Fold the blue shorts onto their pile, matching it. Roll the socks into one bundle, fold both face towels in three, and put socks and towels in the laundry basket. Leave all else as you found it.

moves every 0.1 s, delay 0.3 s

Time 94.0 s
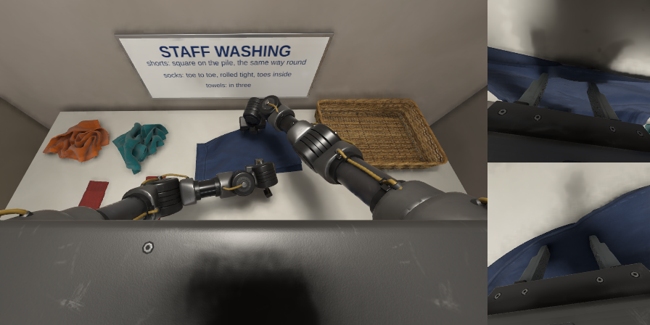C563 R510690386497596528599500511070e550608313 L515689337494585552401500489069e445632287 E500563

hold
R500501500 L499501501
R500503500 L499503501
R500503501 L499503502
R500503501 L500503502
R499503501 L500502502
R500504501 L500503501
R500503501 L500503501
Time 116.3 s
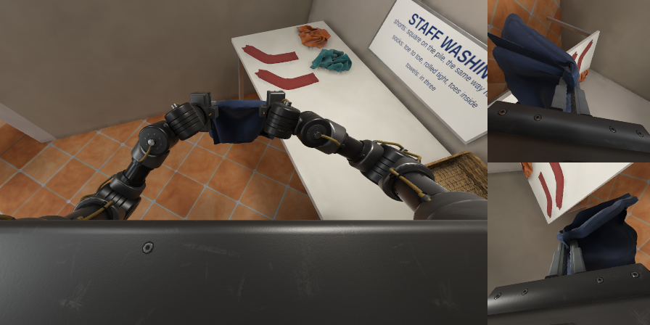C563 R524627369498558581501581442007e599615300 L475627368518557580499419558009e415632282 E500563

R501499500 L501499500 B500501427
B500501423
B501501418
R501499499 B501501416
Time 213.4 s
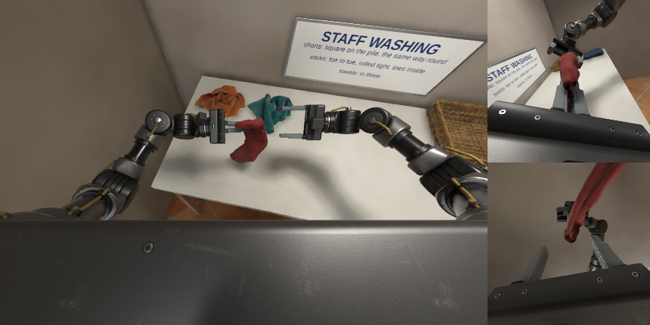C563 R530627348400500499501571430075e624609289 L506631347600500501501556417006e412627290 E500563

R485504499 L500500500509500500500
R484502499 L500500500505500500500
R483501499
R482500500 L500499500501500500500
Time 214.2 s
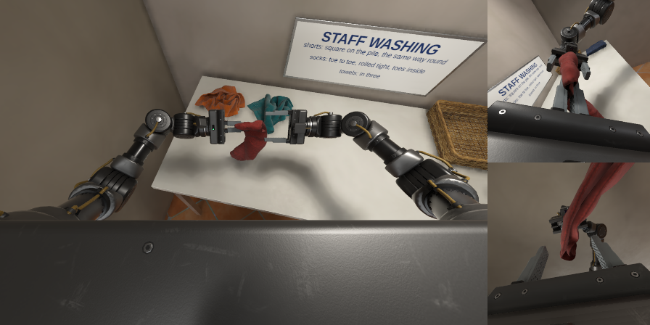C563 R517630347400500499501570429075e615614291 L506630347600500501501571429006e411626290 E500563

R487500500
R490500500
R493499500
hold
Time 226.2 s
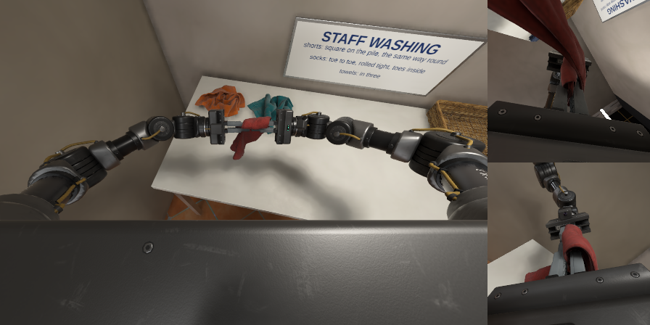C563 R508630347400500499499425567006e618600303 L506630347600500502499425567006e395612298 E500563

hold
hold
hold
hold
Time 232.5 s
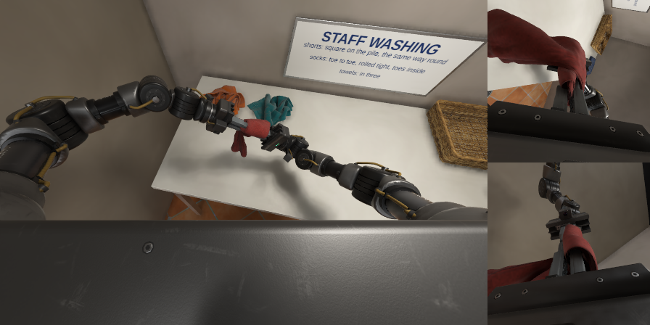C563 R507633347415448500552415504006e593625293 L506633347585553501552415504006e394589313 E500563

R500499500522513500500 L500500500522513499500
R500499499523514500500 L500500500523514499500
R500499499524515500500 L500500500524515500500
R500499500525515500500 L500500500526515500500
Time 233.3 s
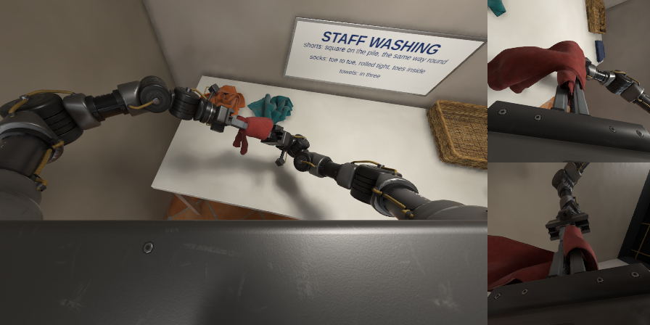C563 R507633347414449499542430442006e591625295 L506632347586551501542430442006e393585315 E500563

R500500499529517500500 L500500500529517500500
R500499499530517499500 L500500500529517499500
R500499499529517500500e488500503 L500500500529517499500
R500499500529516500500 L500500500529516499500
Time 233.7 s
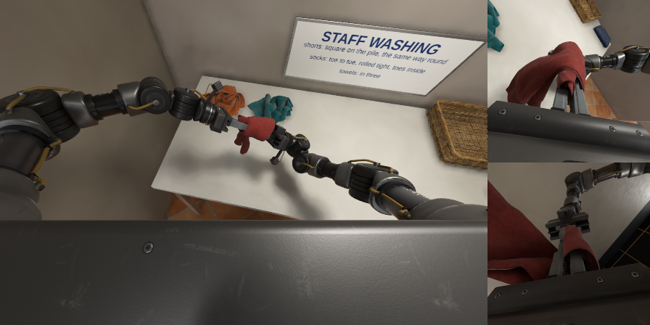C563 R507633347414450499525459413006e589624296 L506632347587550500524458413006e393582316 E500563

R499500500529516500500 L500500500530516500500
R499500500529516500500 L500500500529516500500
R500499499527516500500 L500500499528515499500
R500499499526515500500e497499502 L501500499527515499500
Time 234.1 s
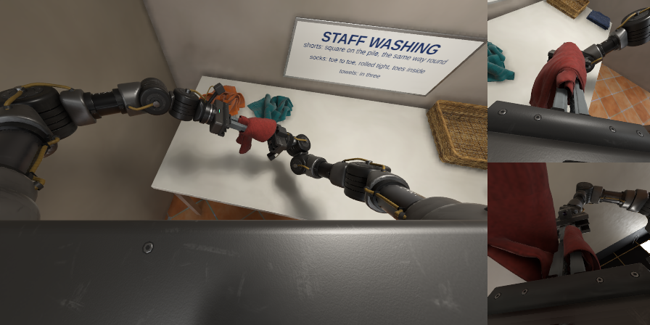C563 R507633348413451499504496400006e585625297 L506633347587549501503495400006e393580316 E500563

R500499499525514500500e502498502 L500500500526514499500
R500499500525513500500 L501499500524514500500
R500500500523513499500e502498501 L500500500523513500500e502492504
R500499500522512499500e505497502 L500500500522512500500
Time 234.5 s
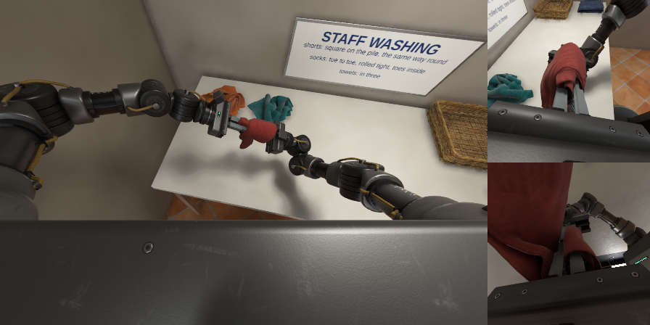C563 R507633347413451499484531406006e583625297 L506632347588548501484531406006e392578317 E500563

R500499500519511500500e508497501 L500500500519510499500
R500500500513507500500 L501500500512507499500
hold
L500500500
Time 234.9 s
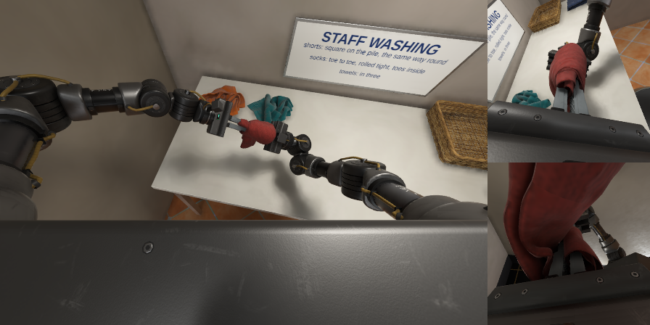C563 R507633347412452499470556423006e584624298 L506632347588548501470556423006e393576318 E500563

hold
hold
hold
hold
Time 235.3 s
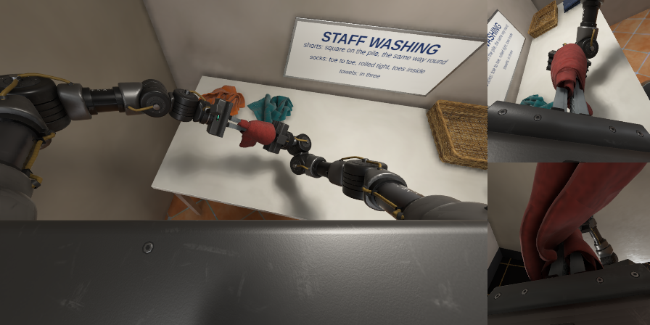C563 R507633347412452499468560427006e584624298 L506632347588547500468559426006e393576318 E500563

hold
hold
hold
hold
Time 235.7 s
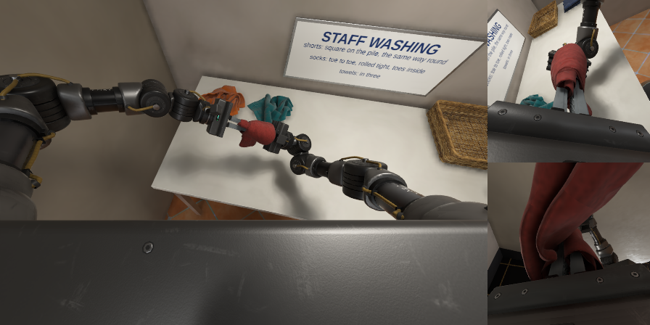C563 R507633347412452499468560426006e584624298 L506632347588547500468559426006e393576318 E500563

hold
hold
hold
hold
hold
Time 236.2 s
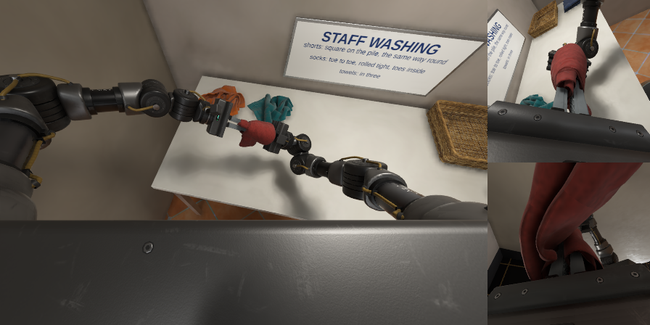C563 R507633347412452499468560426006e584624298 L506632347588547500468559426006e393576318 E500563

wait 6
R499498499499499497500 L501500499499498498500
R500498499497498494500e524481514 L501499499498497495500
R501498499495498491500 L501499499496497492500
R501498500494498490500 L501499500495498490500
R501498500494498489500 L501499500495498489500
R501498500494498489500 L500499500495497489500
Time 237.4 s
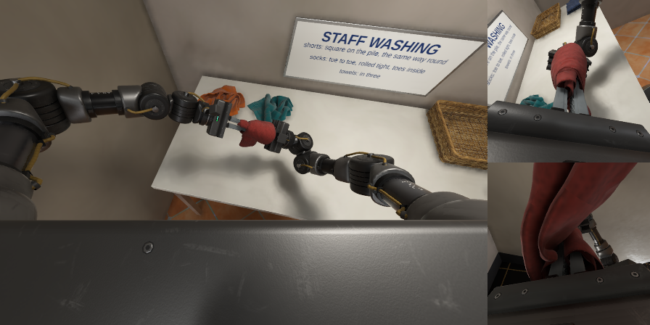C563 R507632347410457499473559424006e591618302 L506632347590543501473559424006e392579316 E500563

R500498500495498490500 L500499499495498490500
R500498500496498491500 L500499499495498492507
L500499500497499495500
R501499500
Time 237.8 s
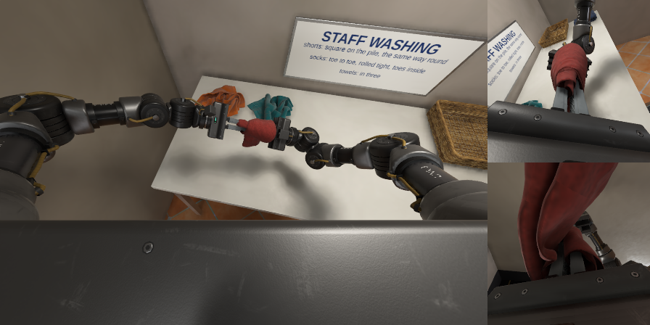C563 R507632347404471499484556419006e600606309 L506631347596530501484556419006e390585313 E500563

L500500500500500499500
hold
hold
hold
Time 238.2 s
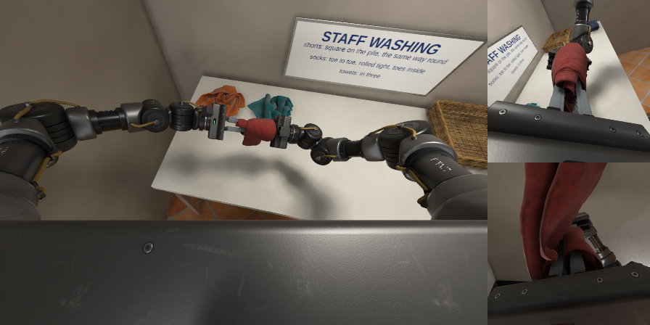C563 R507632347403475499487555417006e602602311 L506631347597525502487555417013e390588312 E500563

hold
hold
hold
hold
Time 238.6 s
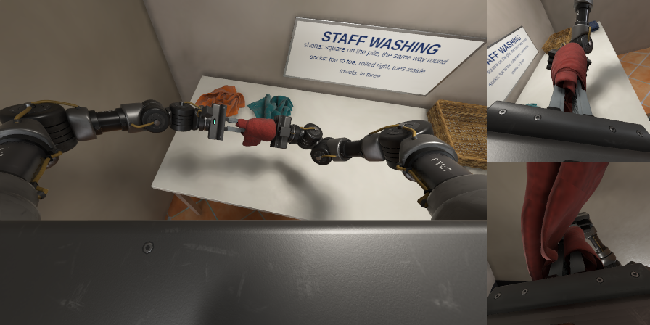C563 R507632347403475499487555417006e602602311 L506631347597525502487555417013e390588312 E500563

hold
hold
hold
hold
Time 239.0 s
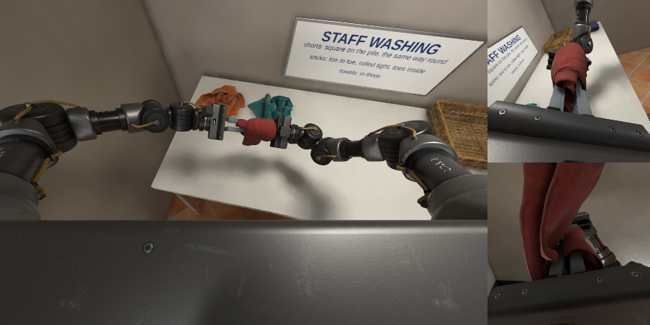C563 R507632347403475499487555417006e602602311 L506631347597525502487555417013e390588312 E500563

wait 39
L498499500
L495498500
L491497500
L487496499
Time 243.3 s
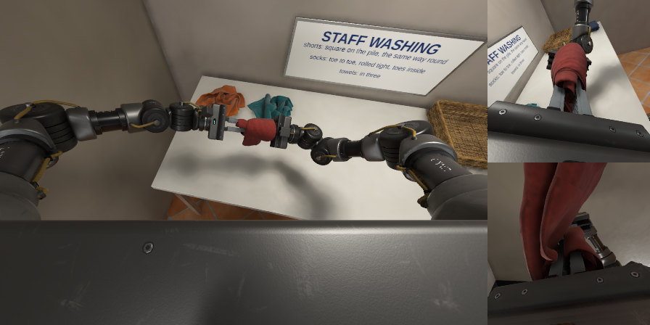C563 R507632347403475499487555417006e602602311 L506631347597525502487555417013e390588311 E500563

L482495499
L478495499
L476494500
L475494500
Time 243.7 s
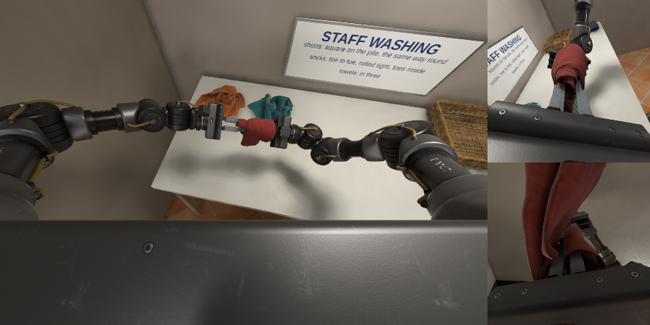C563 R507632347403475499487555417006e602602311 L502630347597525502487555417013e386586310 E500563

L475493500
L479494499
L484495499
L491497500
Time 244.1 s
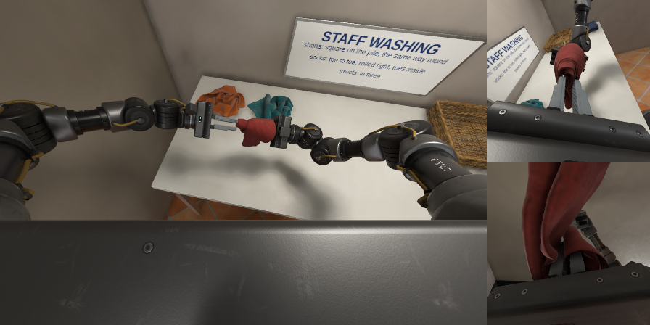C563 R507632347403475499487555417006e602602311 L493628347597525502487555417013e380583306 E500563

L496499500
hold
hold
hold
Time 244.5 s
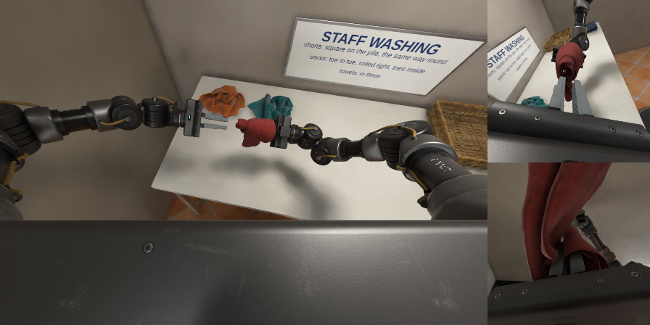C563 R507631347403475499487555417006e602602312 L487626347597525502487555417013e377581304 E500563

hold
hold
hold
hold
hold
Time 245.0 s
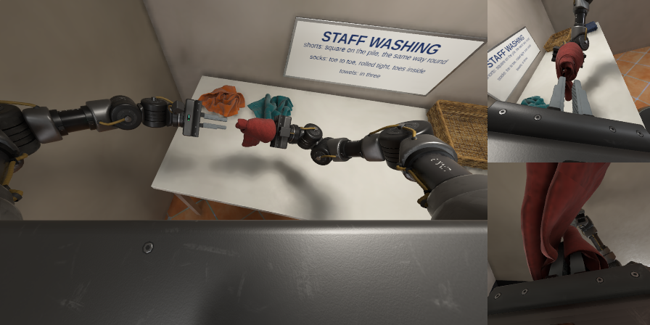C563 R507632347403475499487555417006e602602311 L487627347597525502487555417013e377581304 E500563

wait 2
R500500499499500499500 L500500500488497499504
L500500501476494499509
R500500500500500498500 L500500501467492499500
L500500500465492499515e501505498
R500499500500500498500 L500501499463491498500
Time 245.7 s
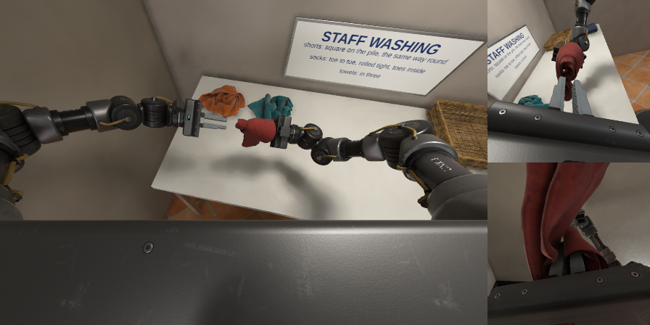C563 R507632347403476499487554417006e603601312 L487627347597524501491542410013e377583304 E500563

L500501499462491498521
R500499500500500499500 L500501500461491498500
R500500500500500499500 L500500500459491499509
R500499500500500498500 L500501500457490499500
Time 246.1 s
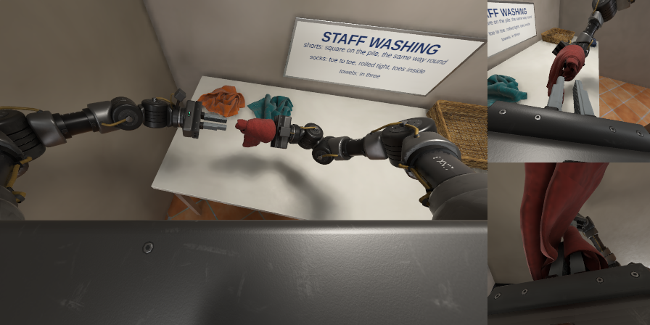C563 R507632347402478499488555417006e603599312 L487627347597523501502496400032e377586302 E500563

L500500500456490498506
L500501500455490498500
R500500499500500498500 L500500500453490498507
L500500499453491498500e502508497
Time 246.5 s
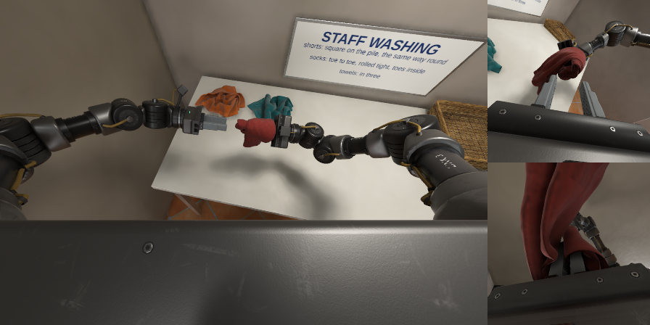C563 R507632347402480499489555417006e604598313 L487628347598521501513443419047e377590300 E500563

R501499500500500498500 L500501499451491498507
L500500500450491498500
R500499500501500498500 L500501500449491499507
R500500500 L500501500449491499500
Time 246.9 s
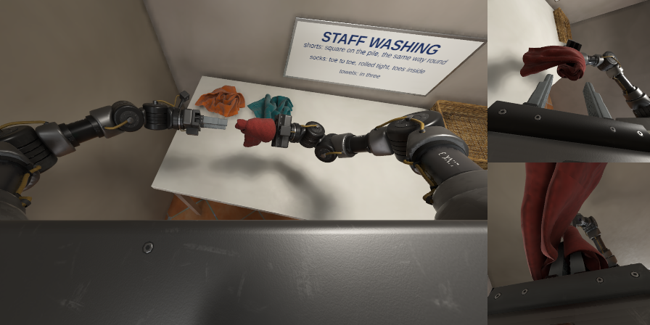C563 R507632347402482499490555417006e605596314 L487628347598518501518406470061e378593299 E500563

R500499500500500498500 L500501500449491498507
R500500499499500498500 L500501500448491498500
R500500500500500498500 L500501500447491498500
R500500500500500498500 L500500500448492498500
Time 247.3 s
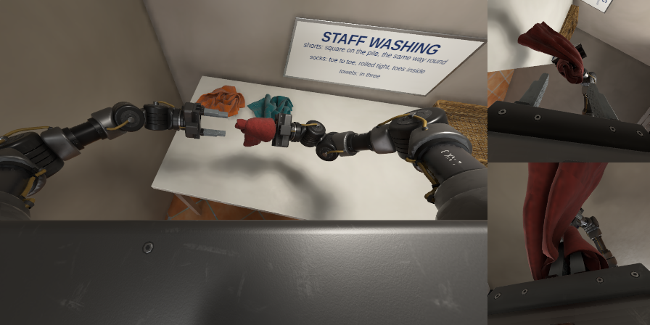C563 R507631347401484499491555417006e605594315 L487628347599516501515408537075e379598297 E500563

Re505497499 L500500500448492498500
R500499500500500498500e507498498 L500501500448493498500
Re507498497 L500501499448493498500e504508496
R500499499500500498500 L500501499449494498500
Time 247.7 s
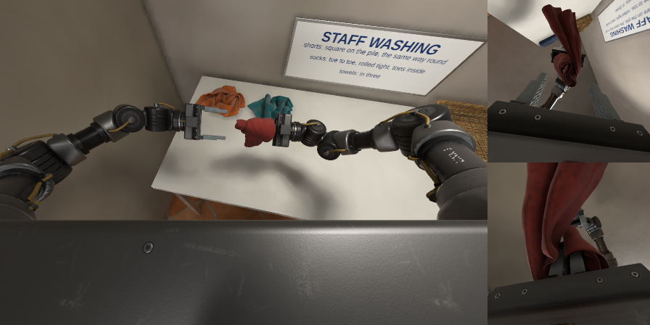C563 R507631347401486499493555417006e606592315 L487628347599514501505454589075e381603294 E500563

L500500499449494498500
R500499500500500498500 L500501500449494498500
L500501500450494499500
R501499500500500498500 L500501500451495499500
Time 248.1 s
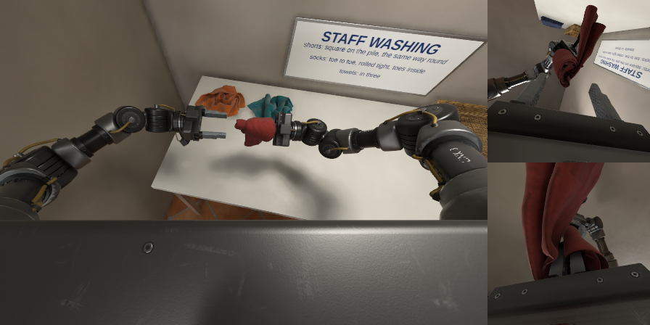C563 R507631347401488500494556417006e608591315 L487629347599512501496521598075e383607293 E500563

L500500500452495498500
R501499500501500498500 L500500500453495498500
L500501500454496498500
R499499500500499498500 L500501500456496498500
